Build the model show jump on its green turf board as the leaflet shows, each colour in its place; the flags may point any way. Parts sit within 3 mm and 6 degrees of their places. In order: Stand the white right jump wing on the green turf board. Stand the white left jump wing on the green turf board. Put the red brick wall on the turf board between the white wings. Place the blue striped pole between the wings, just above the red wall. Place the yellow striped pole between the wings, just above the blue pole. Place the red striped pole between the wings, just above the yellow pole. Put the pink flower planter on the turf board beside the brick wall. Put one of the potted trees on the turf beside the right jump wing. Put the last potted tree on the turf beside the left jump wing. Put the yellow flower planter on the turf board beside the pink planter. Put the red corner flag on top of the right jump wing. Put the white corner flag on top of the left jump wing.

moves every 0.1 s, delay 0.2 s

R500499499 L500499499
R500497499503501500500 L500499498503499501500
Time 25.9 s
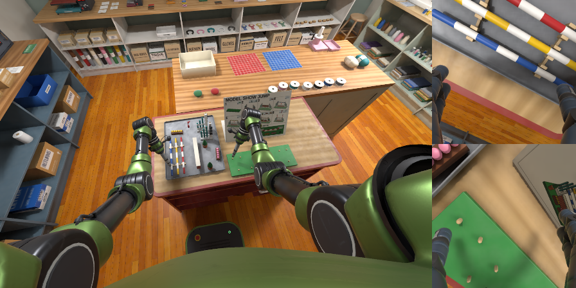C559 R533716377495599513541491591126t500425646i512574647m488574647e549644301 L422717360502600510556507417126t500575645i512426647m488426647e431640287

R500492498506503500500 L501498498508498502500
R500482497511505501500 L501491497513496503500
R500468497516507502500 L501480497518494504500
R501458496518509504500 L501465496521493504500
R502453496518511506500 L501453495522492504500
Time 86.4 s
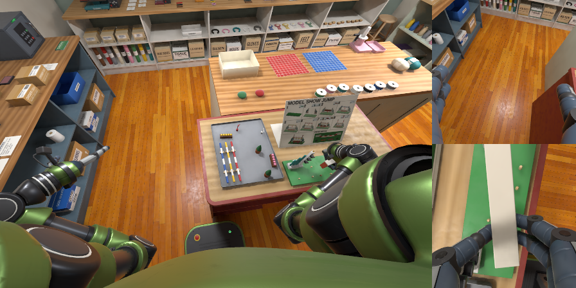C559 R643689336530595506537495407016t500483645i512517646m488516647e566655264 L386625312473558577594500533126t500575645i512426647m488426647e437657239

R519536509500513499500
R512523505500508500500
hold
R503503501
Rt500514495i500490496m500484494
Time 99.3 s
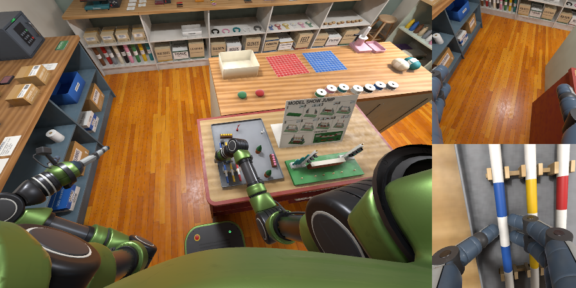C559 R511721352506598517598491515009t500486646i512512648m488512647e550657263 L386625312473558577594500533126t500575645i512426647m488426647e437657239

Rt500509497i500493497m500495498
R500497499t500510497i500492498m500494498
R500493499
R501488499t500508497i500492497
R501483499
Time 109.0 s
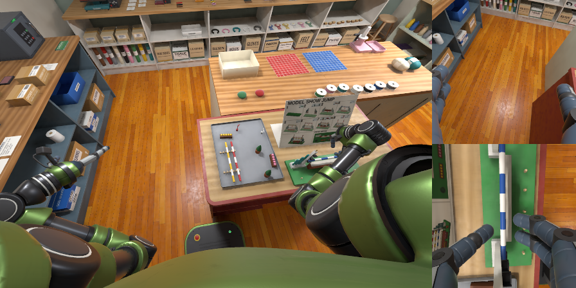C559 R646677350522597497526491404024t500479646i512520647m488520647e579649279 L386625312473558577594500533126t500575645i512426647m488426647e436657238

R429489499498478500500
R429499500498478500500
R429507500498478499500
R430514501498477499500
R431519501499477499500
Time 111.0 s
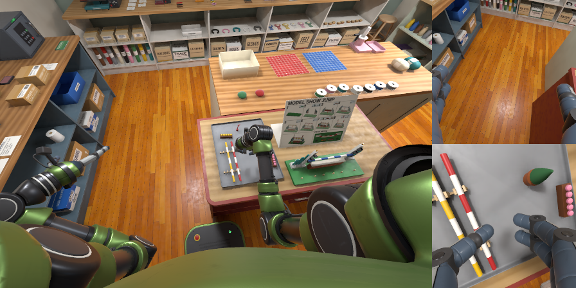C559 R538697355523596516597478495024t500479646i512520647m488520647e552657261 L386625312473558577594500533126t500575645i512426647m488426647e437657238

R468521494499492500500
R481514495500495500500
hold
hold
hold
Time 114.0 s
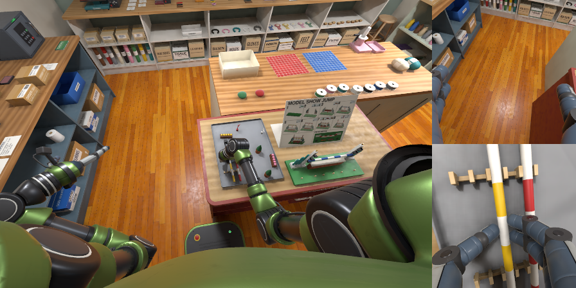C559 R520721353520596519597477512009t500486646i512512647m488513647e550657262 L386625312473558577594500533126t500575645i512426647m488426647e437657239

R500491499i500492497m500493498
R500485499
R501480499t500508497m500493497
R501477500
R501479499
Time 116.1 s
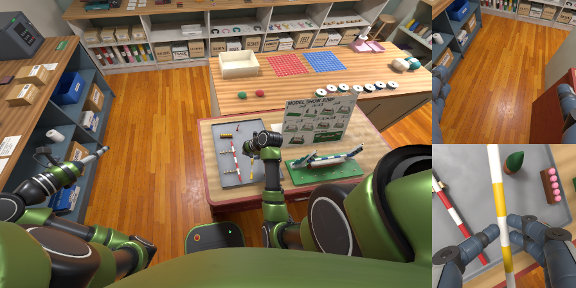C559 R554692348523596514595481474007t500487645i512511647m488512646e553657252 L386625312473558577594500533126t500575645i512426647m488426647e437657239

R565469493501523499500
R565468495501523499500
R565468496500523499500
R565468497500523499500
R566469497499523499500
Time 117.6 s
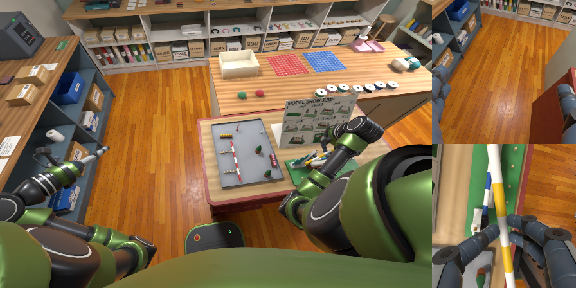C559 R632670340525596488536479409007t500487645i512511647m488512646e573652275 L386625312473558577594500533126t500575645i512426647m488426647e437657239

R545538510499513499500
R534534512500509499500
R524528512500506498500
R514518509
hold
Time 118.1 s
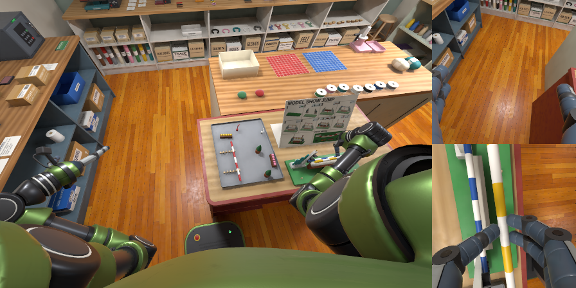C559 R655685342521596480514477404007t500487645i512511647m488512646e583648281 L386625312473558577594500533126t500575645i512426647m488426647e436657238

hold
Ri500491496m500494498
hold
hold
hold
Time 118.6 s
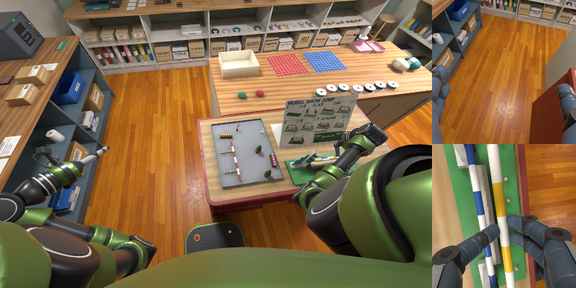C559 R658688344522595480512477403007t500487645i512511647m488512646e584647281 L386625312473558577594500533126t500575645i512426647m488426647e436657238

R499499499
R498499499
hold
hold
hold
hold
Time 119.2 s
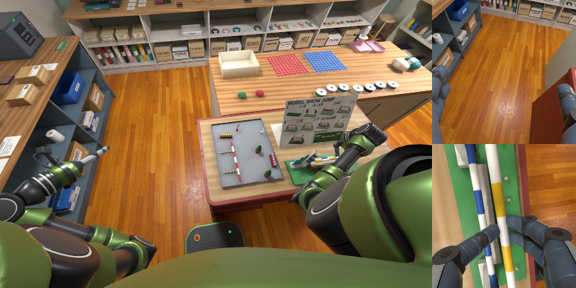C559 R657688344523595480512477403007t500487645i512511647m488512646e584647281 L386625312473558577594500533126t500575645i512426647m488426647e436657238

R499500504501501502500
R498502509501502502500
R497502513
R497502513500501501500
R498502511
R498502507
R499504504
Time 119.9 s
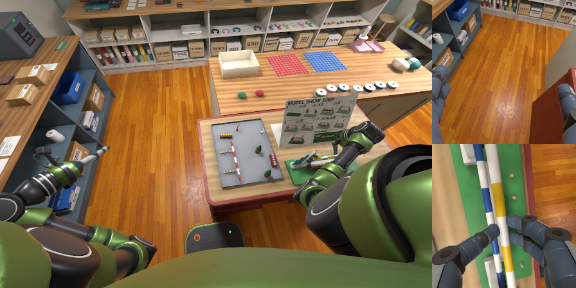C559 R656689348520596480511478403007t500487645i512511647m488512646e585646283 L386625312473558577594500533126t500575645i512426647m488426647e436657238

R499505501
R499506500
R499506499
R499504499
R499503499
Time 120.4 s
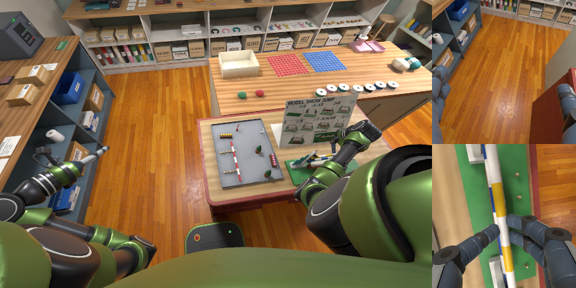C559 R656691350520596480511478403007t500487645i512511647m488512646e585645285 L386625311473558577594500533126t500575645i512426647m488426647e436657238

hold
hold
hold
Rt500504499i500496499m500497499
Rt500501500i500499500m500499500
Rt500498500i500502500m500502500
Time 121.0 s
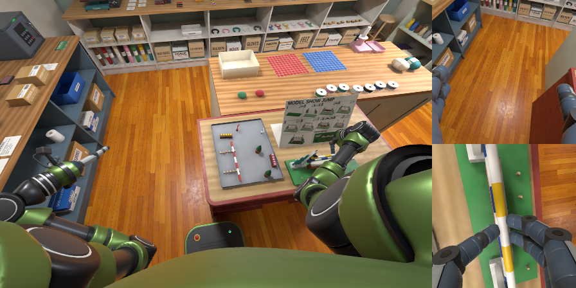C559 R656693350520596480511478403007t500487645i512511647m488512646e585646284 L386625312473558577594500533126t500575645i512426647m488426647e437657238

Rt500497500i500503500m500503500
Rt500496500i500504500m500504500
Rt500493500i500508500m500506500
Rt500495500
hold
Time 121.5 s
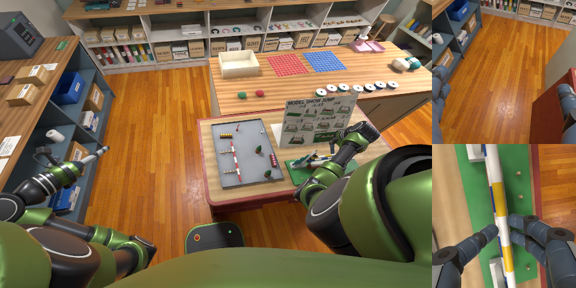C559 R656693350520596480511478403013t500484645i512514647m488515647e585646284 L386625312473558577594500533126t500575645i512426647m488426647e436657238

Ri500502500
hold
R500499499
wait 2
R500494499
R499488499
R499479499
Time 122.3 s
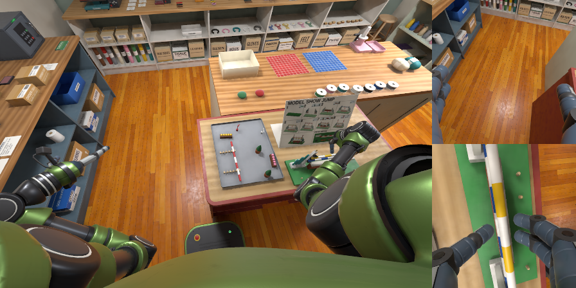C559 R656693350520596480511478403024t500479646i512520647m488520647e585646284 L386625312473558577594500533126t500575645i512426647m488426647e436657238

R499472498
R499465499
R497462499500498500500
R488464500500495501500
R477468501501490501500
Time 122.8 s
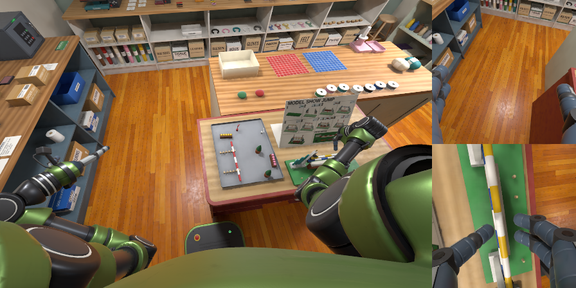C559 R656682350521596480511478403024t500479646i512520647m488520647e586645286 L386625312473558577594500533126t500575645i512426647m488426647e436657238

R460473502501485501500
R446476503501480501500
R435480504501478502500
R431484504501477502500
R429491504501476502500
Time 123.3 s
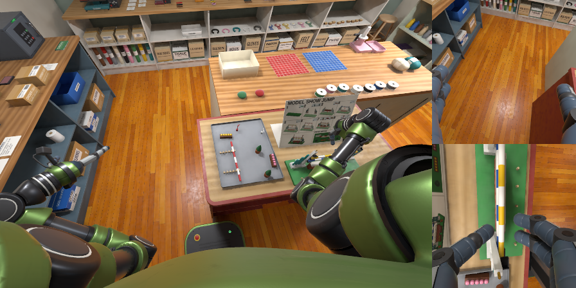C559 R643671351523596486528479406024t500479645i512520647m488520647e582647285 L386625312473558577594500533126t500575645i512426647m488426647e436657238

R428497504501476502500
R429505503501476503500
R430512502502476503500
R432521501502476503500
R434527500501476503500
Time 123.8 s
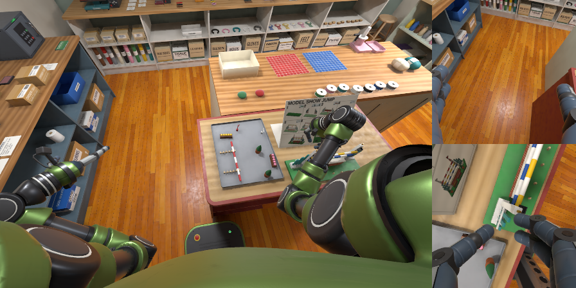C559 R615669353524597495558481421024t500479645i512520647m488520647e571652279 L386625312473558577594500533126t500575645i512426647m488426647e437657238

R436532500501476503500
R437534500501475503500
R437534501501475503500
R437533501501476502500
R436530502501476502500
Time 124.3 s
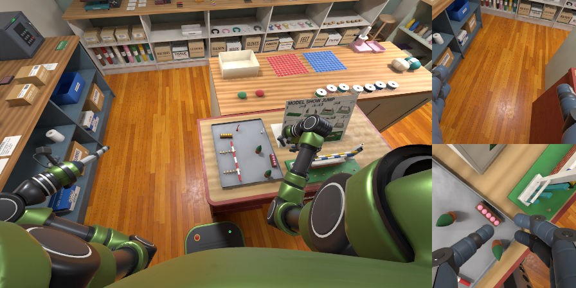C559 R588681354521598504582485445024t500479646i512520647m488520647e560655269 L386625312473558577594500533126t500575645i512426647m488426647e437657238

R435528503501476503500
R434525503501476503500
R433524503501476503500
R433524501501476503500
R434525500501477503500
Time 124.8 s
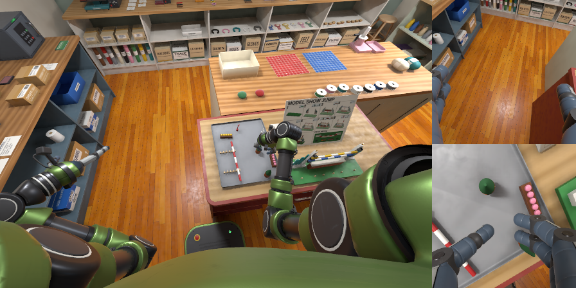C559 R562693356516598512596487475024t500479646i512520647m488520647e555657263 L386625312473558577594500533126t500575645i512426647m488426647e437657239

R439525498501478502500
R444524497501480502500
R454521496500484502500
R465518496500488502500
R479511497500492502500
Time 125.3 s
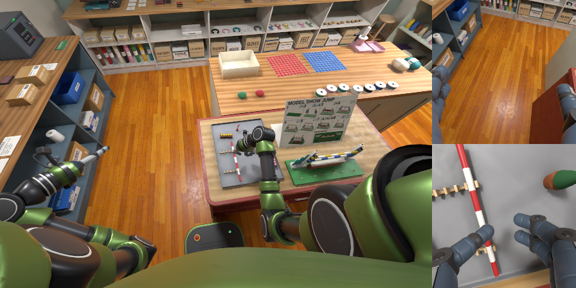C559 R534704355509598516599490508024t500479646i512520647m488520647e552657262 L386625312473558577594500533126t500575645i512426647m488426647e437657238

hold
hold
R500500499500500500500
hold
R501500499
hold
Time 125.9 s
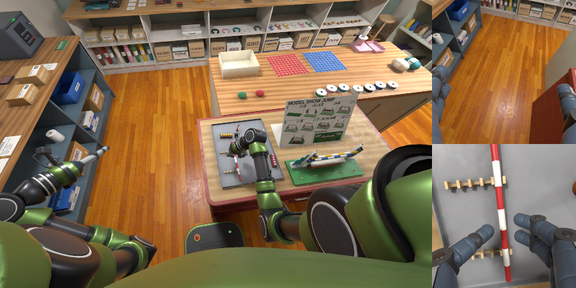C559 R529707355506598517598491515024t500479645i512520647m488520647e552657262 L386625312473558577594500533126t500575645i512426647m488426647e437657238

hold
hold
R502500499
hold
hold
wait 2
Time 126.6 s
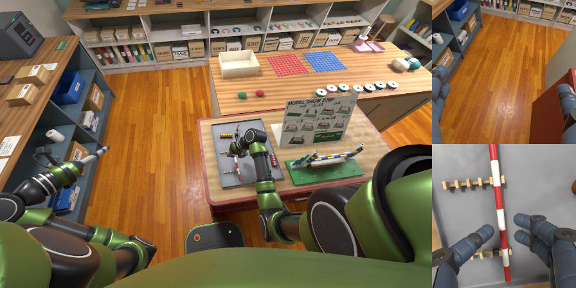C559 R529707355507598517598491515024t500479645i512520647m488520647e552657262 L386625312473558577594500533126t500575645i512426647m488426647e437657238

R500514498
R500528498
R500535497
R500530499
R500521499
R500515499t500504500i500495500m500495500
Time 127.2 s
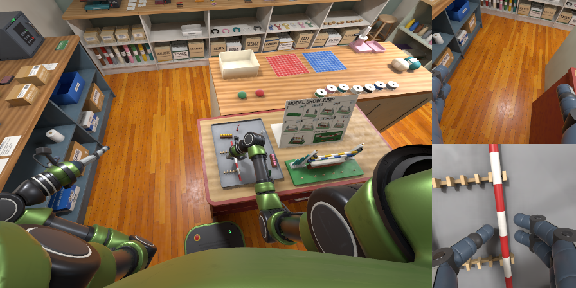C559 R529715354507598516598491515024t500479646i512520647m488520647e552657262 L386625312473558577594500533126t500575645i512426647m488426647e437657239

R501509499t500505500i500494500
R501506499t500505500i500494500m500495500
Rt500505500i500494500m500494500
Rt500505500i500494500m500494500
Rt500505500i500494500m500494500
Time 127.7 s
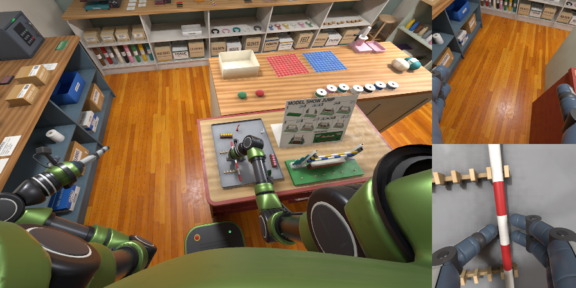C559 R529721354507598517598491515014t500484645i512515647m488515647e552657262 L386625312473558577594500533126t500575645i512426647m488426647e437657238

Rt500501499i500498499m500499499
Rt500504498i500496498m500497498
Rt500507497i500494497m500495497
R500498499t500509496i500493497m500493497
R500495499
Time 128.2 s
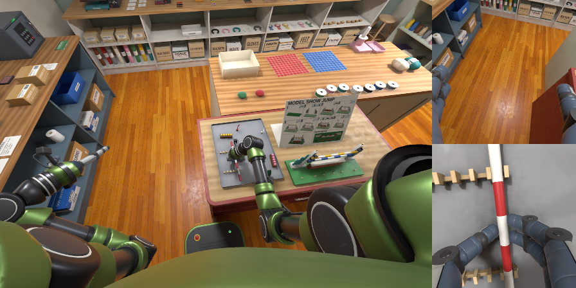C559 R529721354507598517598491515009t500486645i512512647m488512647e552657262 L386625312473558577594500533126t500575645i512426647m488426647e437657239

R500490499
R500486499i500493497
R500481499
R501478499
R501479499
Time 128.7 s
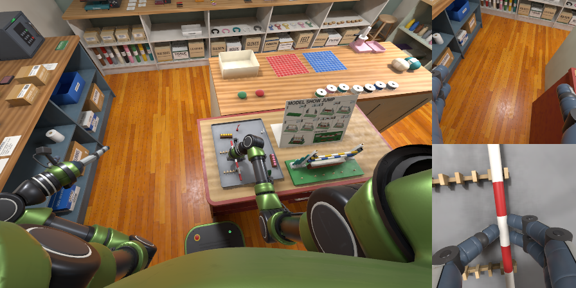C559 R529718354507598517598491515007t500487645i512511647m488511646e552657262 L386625312473558577594500533126t500575645i512426647m488426647e437657238

R501486499
hold
hold
hold
R506491499500503500500
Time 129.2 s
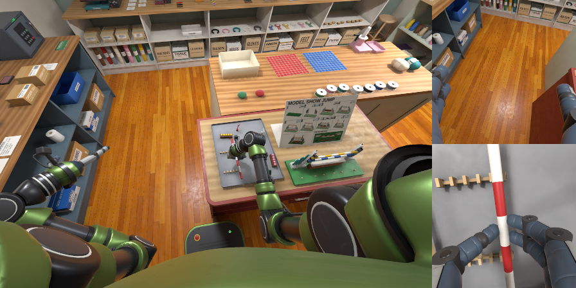C559 R529712354507598517598491515007t500487645i512511647m488511646e552657262 L386625312473558577594500533126t500575645i512426647m488426647e437657239

R513482498501506500500
R528473496501512500500
R543469494501516500500
R556467492501520500500
R564468491501522500500
R567468491501524500500
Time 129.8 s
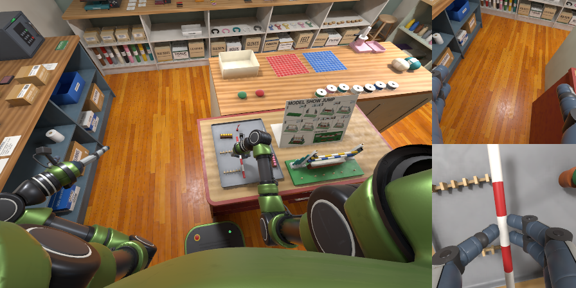C559 R536705353508598517599491504007t500487645i512511647m488511646e553657259 L386625312473558577594500533126t500575645i512426647m488426647e437657238

R569470491501524500500
R569470492501525500500
R569470492501524499500
R569469492500525499500
R569468492500525499500
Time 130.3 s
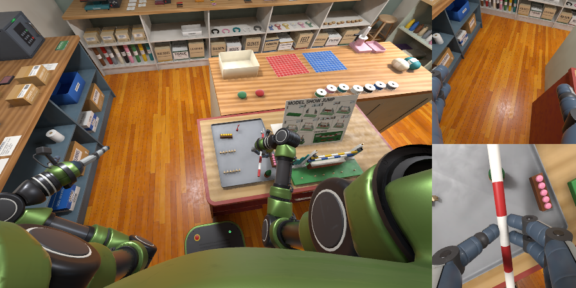C559 R565691350512598515595493469007t500487645i512511647m488511646e554657256 L386625312473558577594500533126t500575645i512426647m488426647e437657239

R569468492500525499500
R569468494500525499500
R569469495500524499500
R570469496500524499500
R571472496500524499500
